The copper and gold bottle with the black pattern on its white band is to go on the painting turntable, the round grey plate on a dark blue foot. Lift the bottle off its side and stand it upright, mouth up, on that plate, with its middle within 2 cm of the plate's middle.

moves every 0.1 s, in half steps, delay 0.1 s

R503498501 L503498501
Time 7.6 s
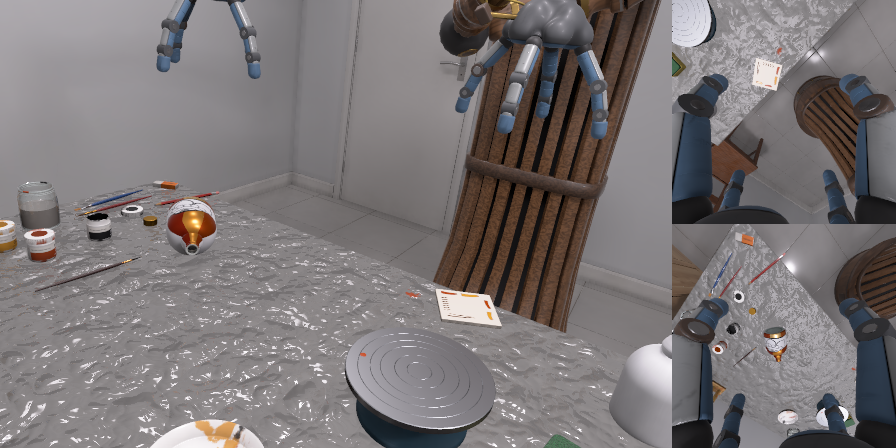C523 R441528497500600500581500441195t500390679i609500679m500609679r391500679e463467598 L579532451500600500419500559196t500610679i610500679m500390679r390500679e573503546

R503506488500508500500t500506500i494500500m500494500r506500500
R503516465500520500500t500512500i489500500m500489500r511500500
R503526450500530500500t500511500i489500500m500489500r511500500
R502532444501534502500t500509500i496500500m500496500r504500500 L504500498
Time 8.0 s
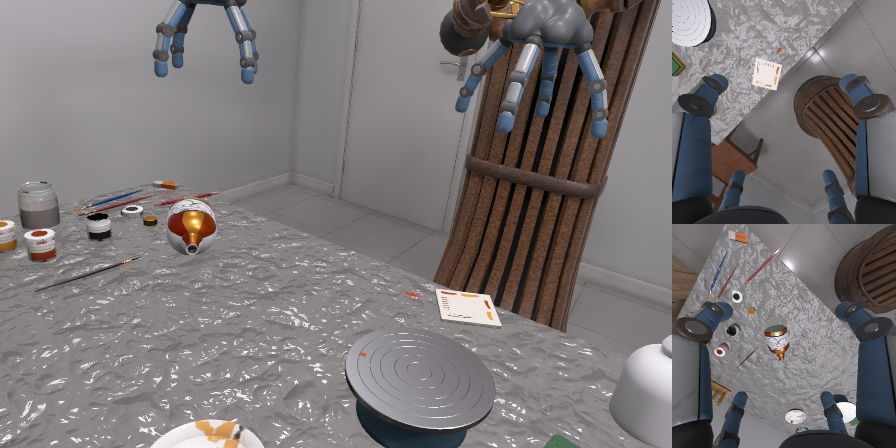C523 R441530492501600500575500433182t500399679i601500679m500601679r399500679e462468595 L579532451500600500419500559196t500610679i610500679m500390679r390500679e573503546

R502536444501536502500i496500500m500496500r504500500
R502536448498536501500t500497501i494500501m500494501r506500501e500522445
R502536453498538501500t500507502i477500502m500477502r523500502e502518453
R502536457499538503500t500500499i499500499m500499499r501500499
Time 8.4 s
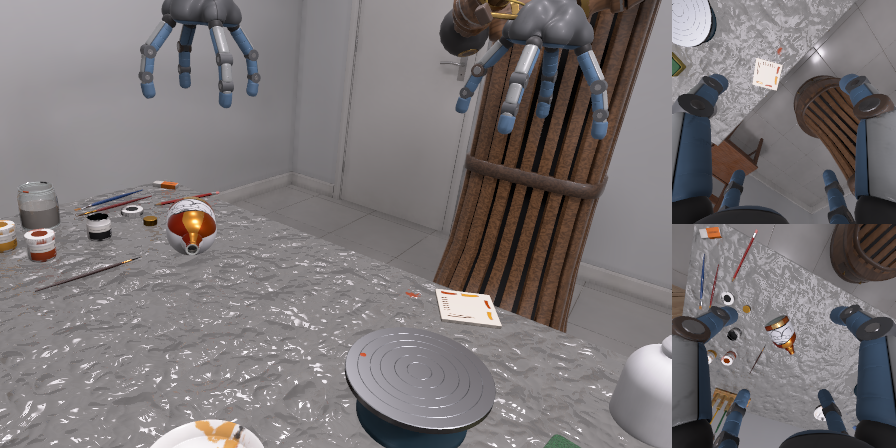C523 R441538481501600501556500417172t500404680i596500679m500596679r404500679e462473582 L579532451500600500419500559196t500610679i610500679m500390679r390500679e573503546

R504536458499536503500t500508500i491500501m500491501r509500501
R503538461498536501500t500497498i511500498m500511498r489500498
R501538464498536501500i507500499m500507499r493500499
R502538468498536501500
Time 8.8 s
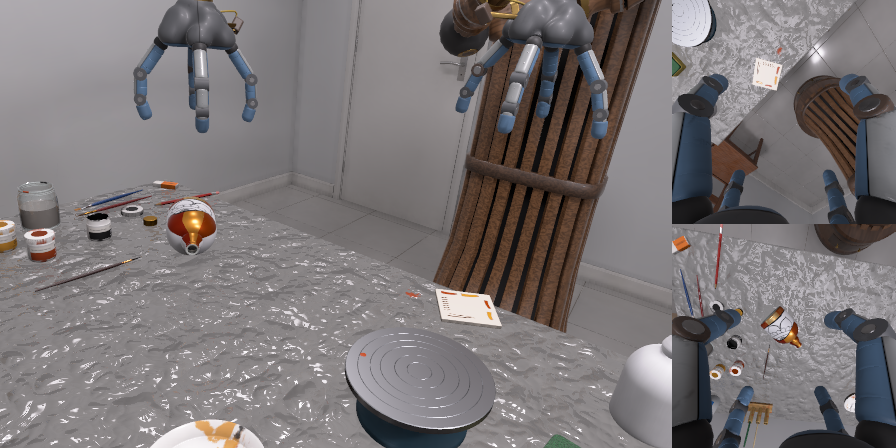C523 R441548470501600500527500404162t500408679i589500680m500589680r411500680e463478573 L579532451500600500419500559196t500610679i610500679m500390679r390500679e573503546

R503538470501536502500t500499500e509520463
R503538474501536502500e509516467
R502538477498536501500
R501540479498536501500
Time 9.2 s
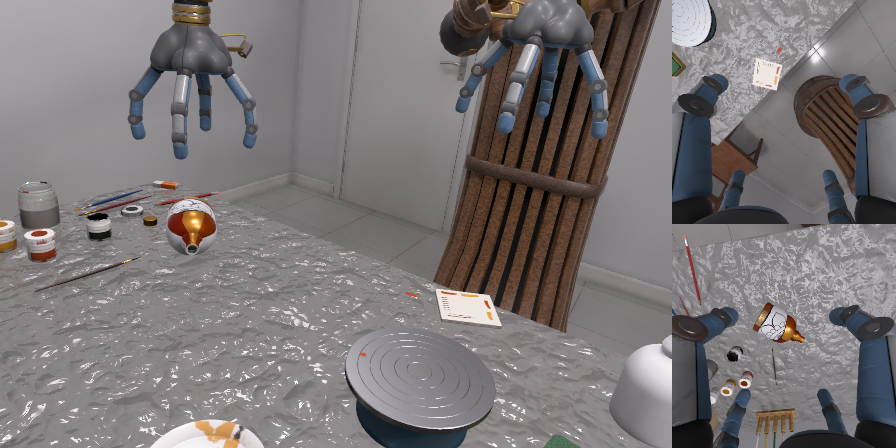C523 R441556465500600501502501400169t500405679i594500679m500594679r406500679e465482566 L579532451500600500419500559196t500610679i610500679m500390679r390500679e574503546

R503540483498536501500
R503542488499536503500
R502540490501536502500
R503540492500534500500
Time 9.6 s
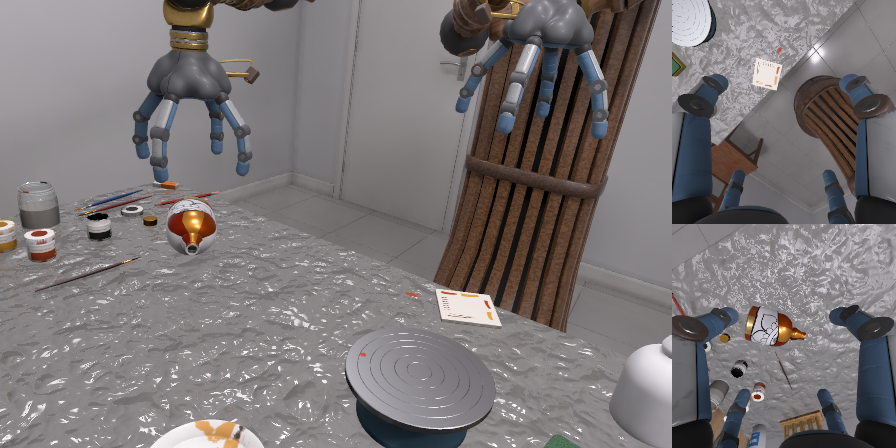C523 R440567460500600500471500404169t500405679i594500679m500594679r406500679e467488562 L579532451500600500419500559196t500610679i610500679m500390679r390500679e574503546

R504534494498530501500e507518488
R504528498498524501500
R503514501500514500500
R504504503500506500500
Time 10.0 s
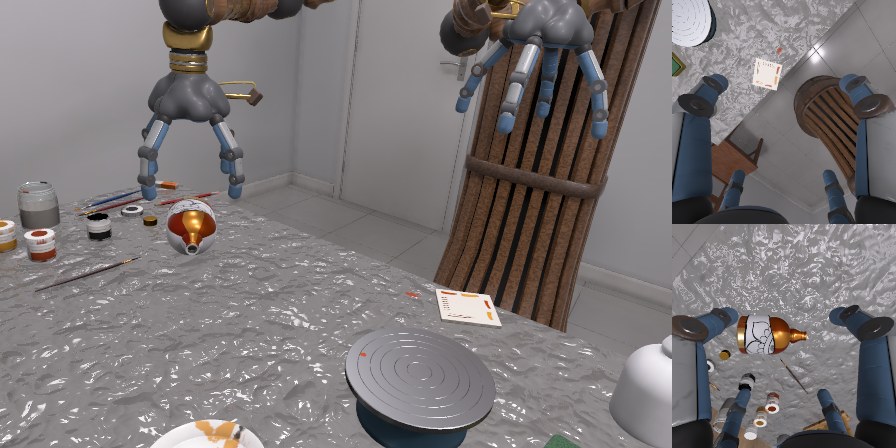C523 R440573459500600500452500412169t500405679i594500679m500594679r406500679e468493559 L579532451500600500419500559196t500610679i610500679m500390679r390500679e574503546

hold
hold
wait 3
R504496500
R504494500
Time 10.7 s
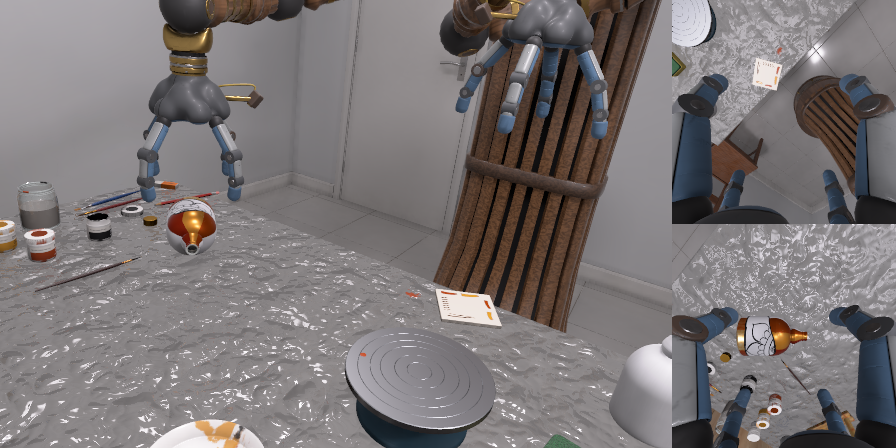C523 R440574459500600500450500413169t500405679i594500679m500594679r406500679e469494559 L579532451500600500419500559196t500610679i610500679m500390679r390500679e573503546

hold
hold
R503502501
R502520499
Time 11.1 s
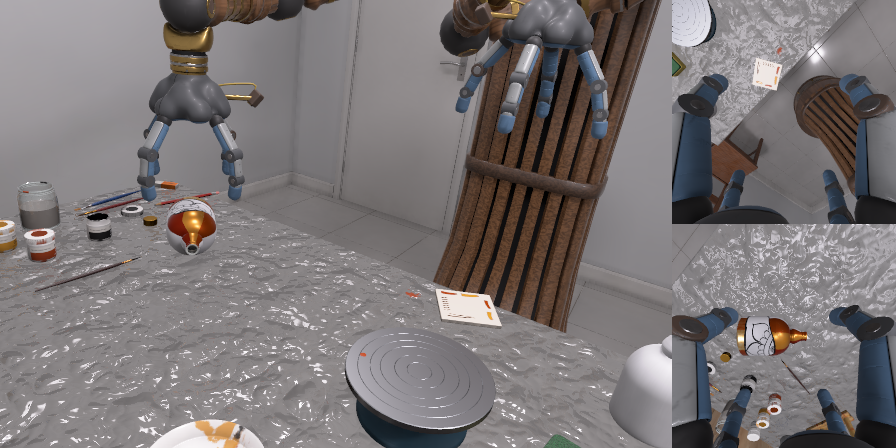C523 R440574459500600500450500413169t500405679i594500679m500594679r406500679e469493559 L579532451500600500419500559196t500610679i610500679m500390679r390500679e573503546

R501542497t500505500i498500500m500498500r502500500
R501556497t500510500i492500500m500492500r508500500
R502560499499502503500t500513500i489500500m500489500r511500500
R502558499t500509500i489500500m500489500r511500500e513524485
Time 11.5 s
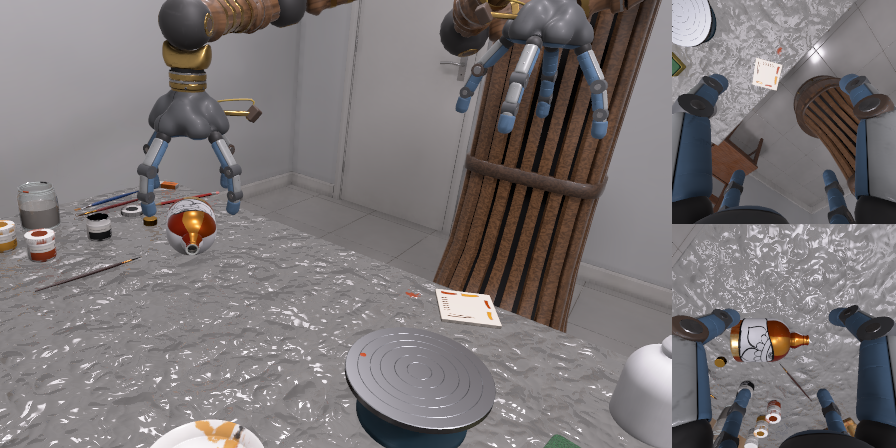C523 R440582459501600500450501413162t500410679i592500679m500592679r408500679e470498558 L579532451500600500419500559196t500610679i610500679m500390679r390500679e573503546

R503554501t500505500i489500500m500489500r511500500e512520483
R500544500t500503500i489500500m500489500r511500500
R503540501t500504500i489500500m500489500r511500500
R503530501t500506500i488500500m500488500r512500500
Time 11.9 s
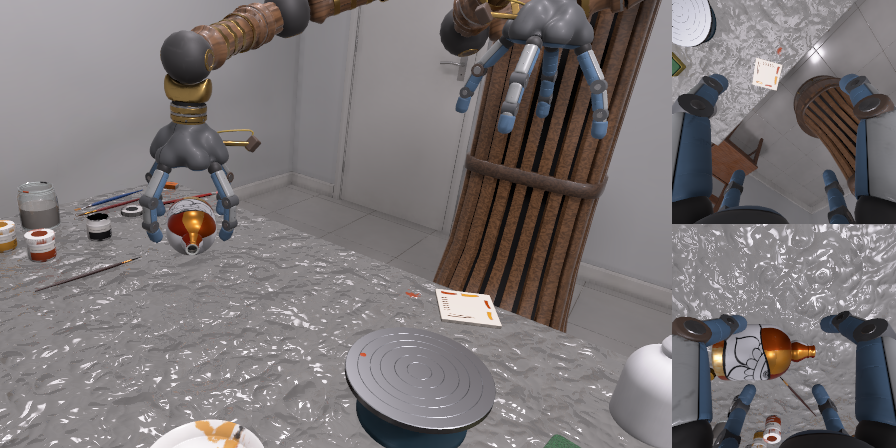C523 R440595459500600500449500414139t500419679i578500679m500578679r422500679e473503556 L579532451500600500419500559196t500610679i610500679m500390679r390500679e574503546

R503522501t500508500i488500500m500488500r512500500
R504512500t500496500i488500500m500488500r499499500
Ri488500500m500488500
Ri488500500m500488500
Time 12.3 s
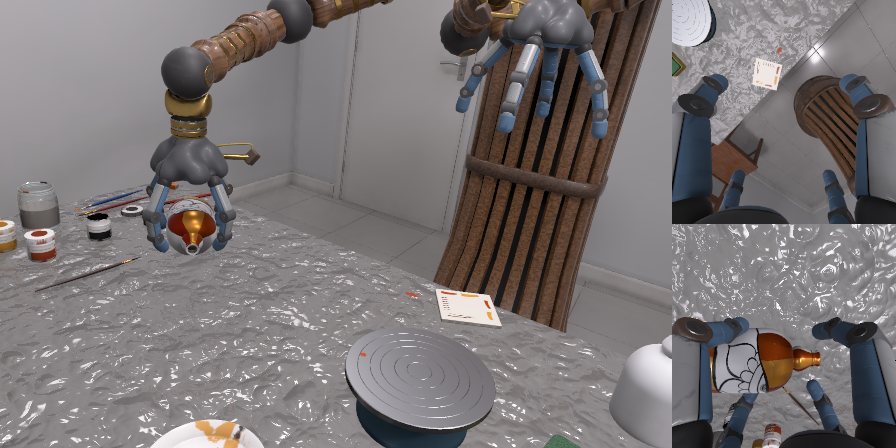C523 R440600459499600500449500414122t500422679i564500679m500564679r428503679e474505554 L579532451500600500419500559196t500610679i610500679m500390679r390500679e574503546

Ri495500500m500495500
Ri494500500m500494500
Ri494500500m500494500
hold
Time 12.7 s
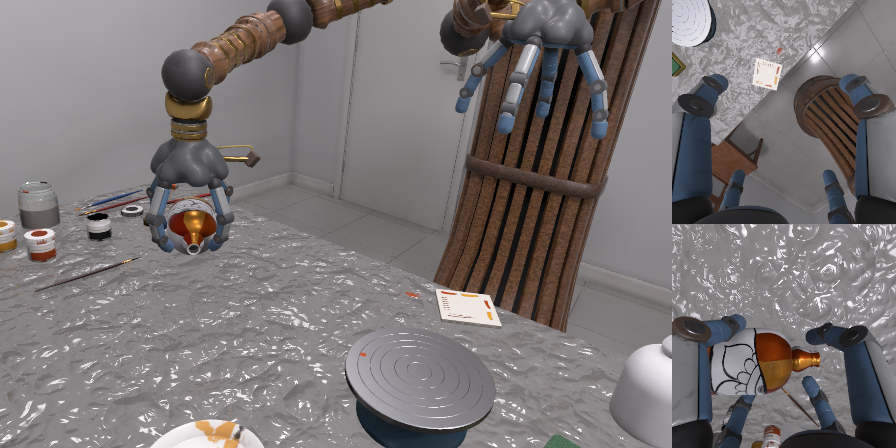C523 R440601459499600500449500414117t500418679i554500679m500554679r426501679e474505555 L579532451500600500419500559196t500610679i610500679m500390679r390500679e574503546

Ri494500500m500494500
Ri494500500m500494500
Ri494500500m500494500
Ri494500500m500494500
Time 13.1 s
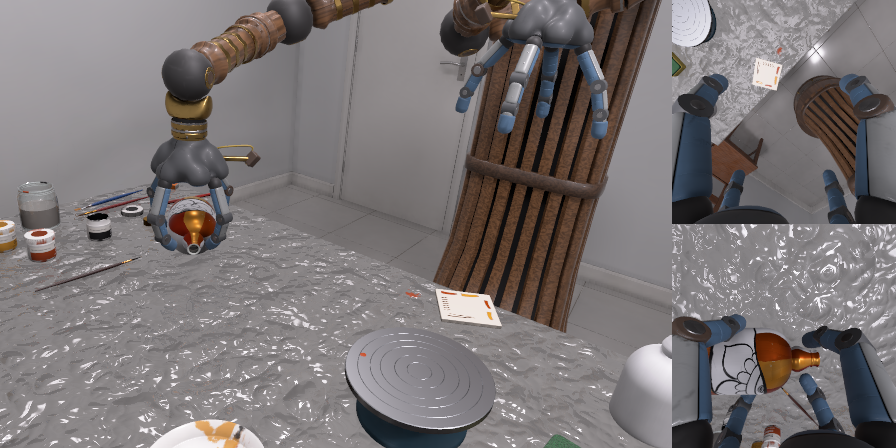C523 R440600459499600500449500414111t500418679i548500679m500548679r426500679e474506555 L579532451500600500419500559196t500610679i610500679m500390679r390500679e574503546

Ri494500500m500494500
Ri494500500m500494500
Ri494500500m500494500
Ri499500500m500494500
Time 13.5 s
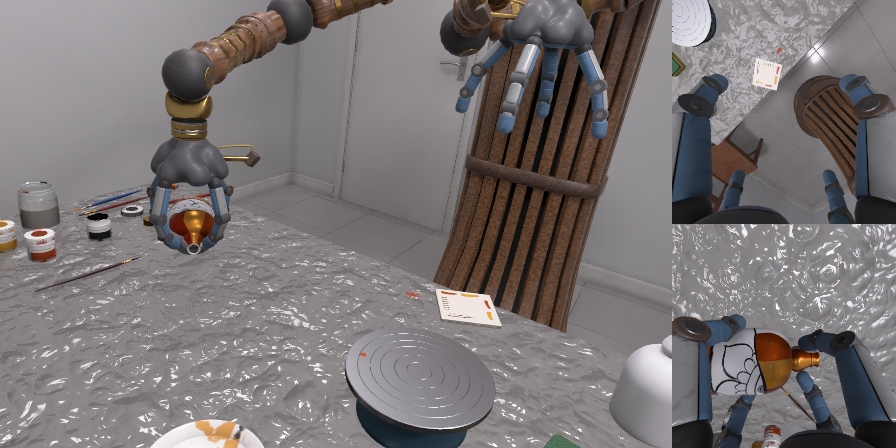C523 R440600459499600500449500414103t500418679i540500679m500540679r426500679e474505555 L579532451500600500419500559196t500610679i610500679m500390679r390500679e574503546

Rm500494500
Rm500494500
Rm500494500
Rt500507500i493500498m500494498r505500500
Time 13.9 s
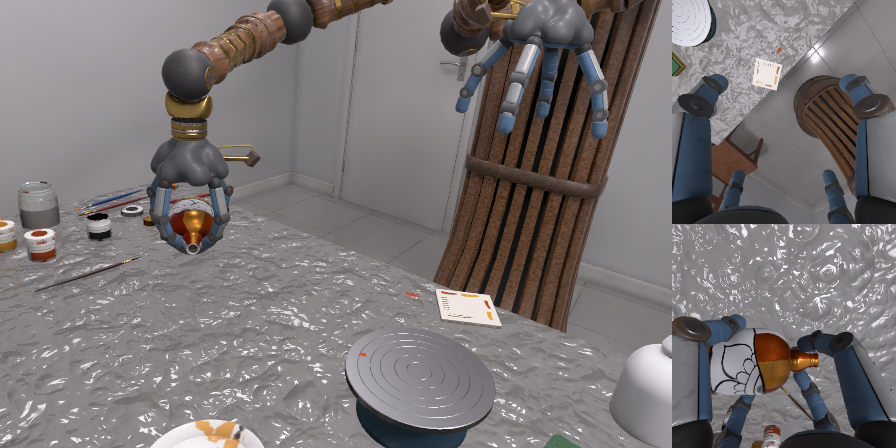C523 R440600459499600500449500414097t500418679i540500679m500534680r425500679e474505555 L579532451500600500419500559196t500610679i610500679m500390679r390500679e574503546

Rt500516499i482500493m500484492r518500498
Rt500524498i472500487m500475486r529500495
Rt500524498i471501485m501472484r532499494
Ri472502486m503473485r530497495
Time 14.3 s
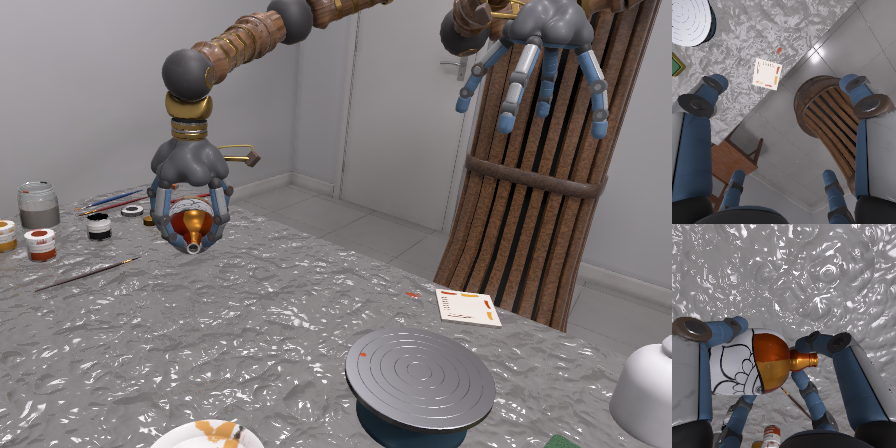C523 R440600458500600500449500414089t500422678i536499678m498530678r429502678e474506555 L579532451500600500419500559196t500610679i610500679m500390679r390500679e574503546

Ri471502485m508480489r529494495
Rm509481490r529493495
Ri471503485r529492495
R504494500m510481490r529491495
R507474497
R514452491i471504485m511481490r529490495
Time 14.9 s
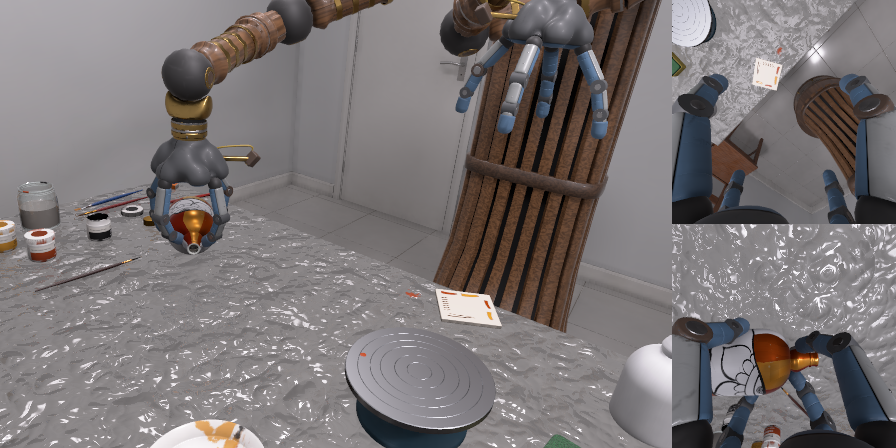C523 R440600459500600500449500414083t500423679i536499678m495526676r430504678e474506555 L579532451500600500419500559196t500610679i610500679m500390679r390500679e574503546

R521436483495500498500e489478501
R531428476489500496500m513481490r529489494e487478511
R538426468480500494500e489490523
R545430460472500493500m513482491r528488495e495506531
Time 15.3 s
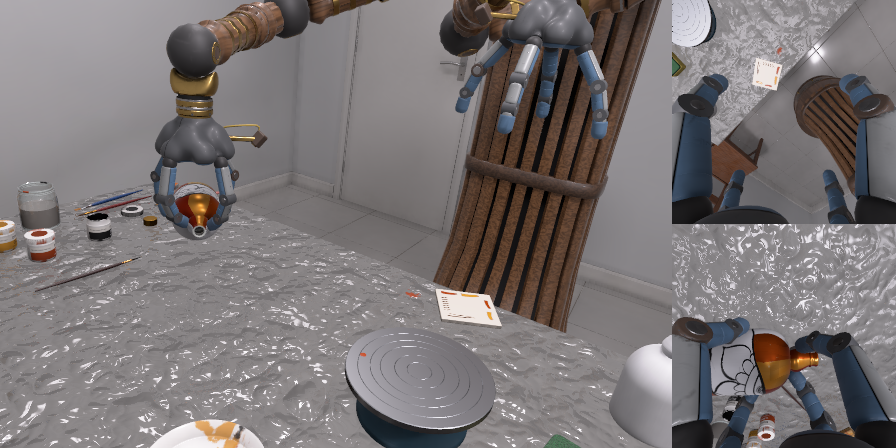C523 R444589455501600495449496414083t500423679i536499678m496526676r430503679e472502558 L579532451500600500419500559196t500610679i610500679m500390679r390500679e574503546

R553436454467502491500t500522498i472505486m514482491e501518530
R560442449467502491500e506524526
R564448445467500491500i471506485m515482491r528487494e511530519
R569454440467500491500e515536513
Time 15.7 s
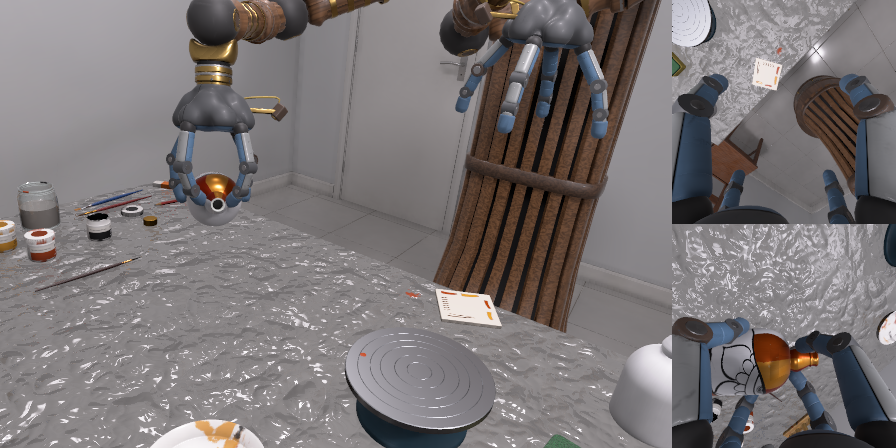C523 R455575444506596472448479417083t500423679i536499678m496526676r430503679e472505566 L579532451500600500419500559196t500610679i610500679m500390679r390500679e573503546

R570458438467502491500e519540507
R572464437467502491500m516482491r527486495e522544500
R573468436467500491500e525546497
R573472436467500491500i471507486m517483491r527485495e530548492
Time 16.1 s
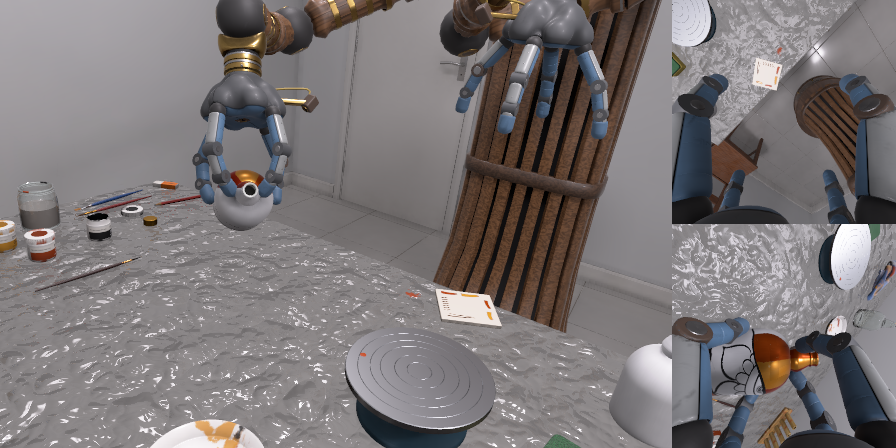C523 R470566429511585449445463425084t500423679i536499678m496527677r430503679e475513568 L579532451500600500419500559196t500610679i610500679m500390679r390500679e574503546

R575478435468500493500e533550486
R576480432468502493500i471507485r527484494e536552483
R576484432468502493500i469507484e541554480
R576488432467500491500e547554477
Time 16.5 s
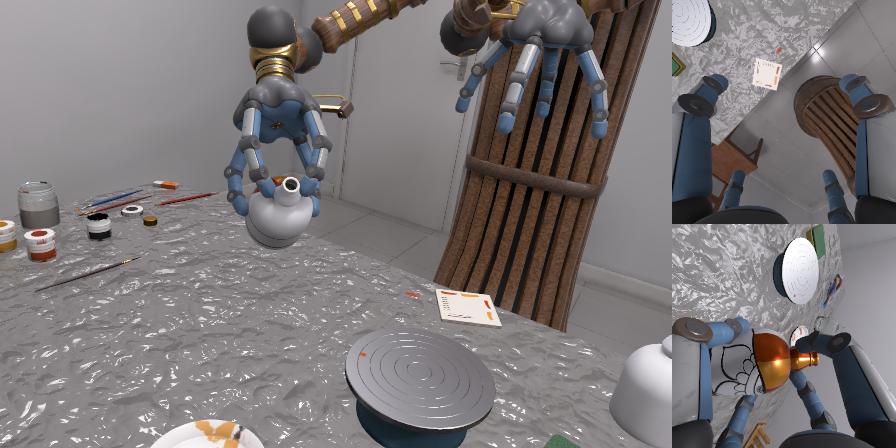C523 R486561414516570430442449437084t500423679i537499679m497527677r430503679e482524566 L579532451500600500419500559196t500610679i610500679m500390679r390500679e574503546

R576492432467500491500e550556476
R576498432466502494500i470508484r527483494e554556474
R576502432465502492500e559554470
R574504433465502492500e559548470
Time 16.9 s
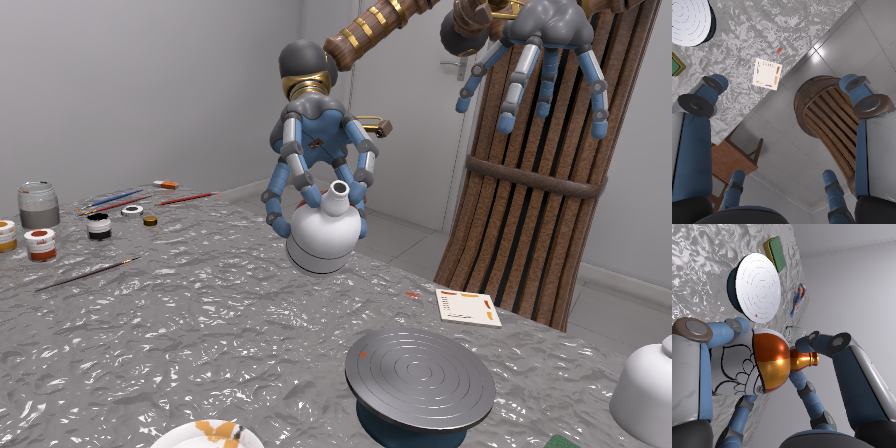C523 R502559398519549415438439451084t500423679i536499679m497527677r430502679e493536561 L579532451500600500419500559196t500610679i610500679m500390679r390500679e574503546

R572508437465502492500e553540468
R568512443465502492500e542526467
R551514458472502493500e522508472
R534510475482502495500e499490476
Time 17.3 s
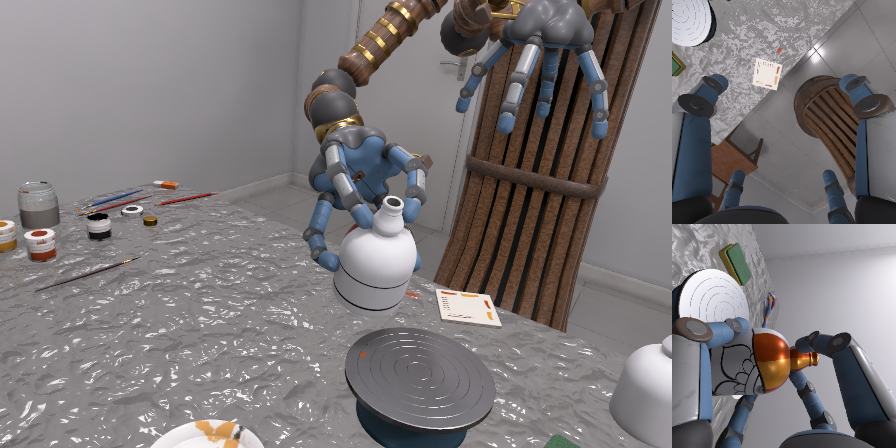C523 R517560383521525405433433468084t500423679i536499679m497527677r430502679e504544554 L579532451500600500419500559196t500610679i610500679m500390679r390500679e574503546

R524508482488502497500e477470476
R524508480488502499500e451442463
R525510479488502499500e437418448
R530516475486500498500e456424437
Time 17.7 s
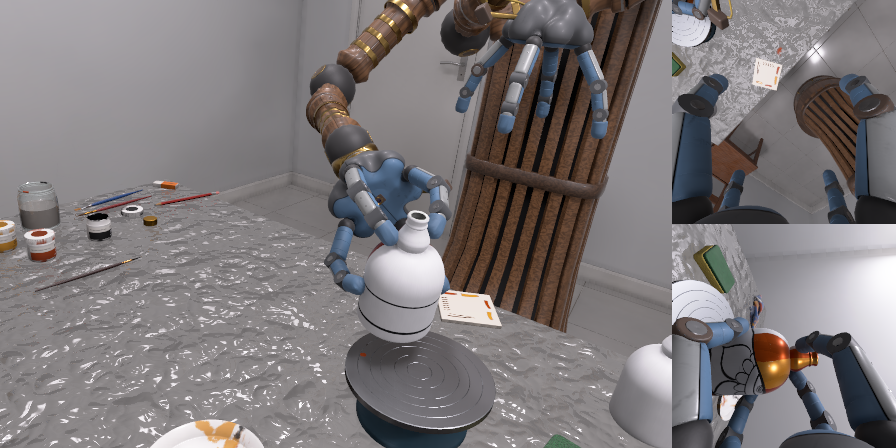C523 R523562377520513403431431477084t500423679i536499679m497527677r430502679e500539549 L579532451500600500419500559196t500610679i610500679m500390679r390500679e574503546

R534522470483500497500
R540522472488498497500i469509484r527482494
R530524479493500499500
R515512490
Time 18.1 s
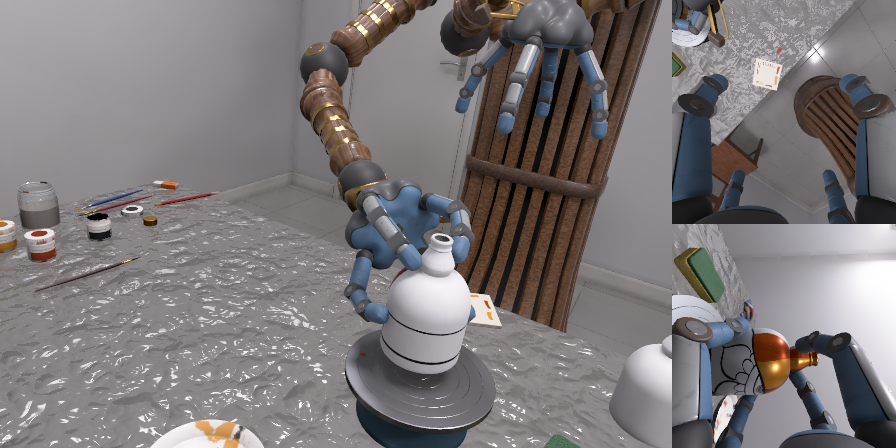C523 R529567371520502402429431484084t500423679i536499679m497527677r430502679e497529536 L579532451500600500419500559196t500610679i610500679m500390679r390500679e574503546

R506502499
Ri471509485
hold
Ri470509484
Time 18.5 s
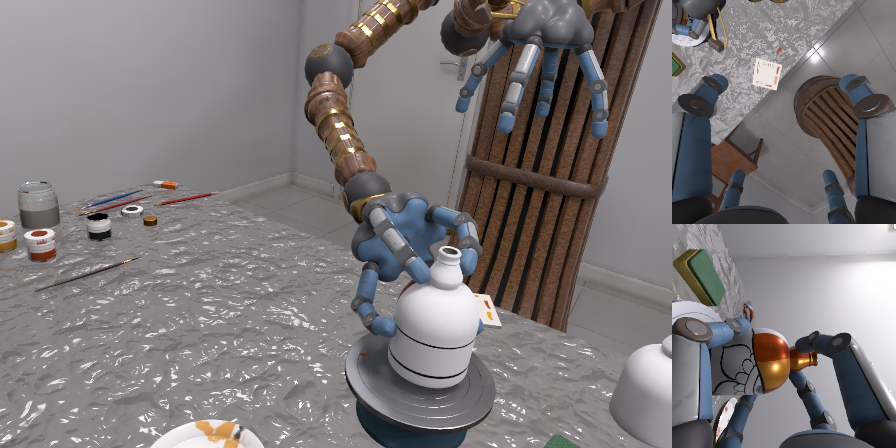C523 R531569370520500402429431486084t500423679i536499679m497527677r430502679e499529534 L579532451500600500419500559196t500610679i610500679m500390679r390500679e574503546

R501500502
R499504503
R497506504
R497506504
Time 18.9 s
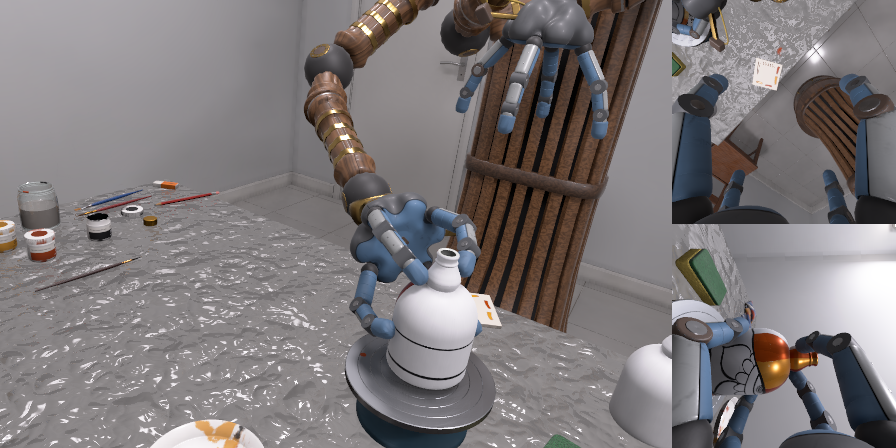C523 R530570370520500402429431486084t500423679i536499679m497527677r430502679e499529533 L579532451500600500419500559196t500610679i610500679m500390679r390500679e574503546

R497506504
R502508504
R504508503
R503506501
